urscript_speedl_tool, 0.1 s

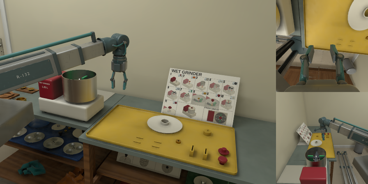R -79 410 1099, 0 100 -1, 99 0 -17, 46. Base. Camera 654, 2 37 93, 100 -5 0

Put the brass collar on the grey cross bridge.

speedl(in_tool([-0.061, 0.243, 0.089, -0.02, 0.01, -0.19]), a=5)
rq_move(133)
set_base([0.000, 0.000, 0.00])
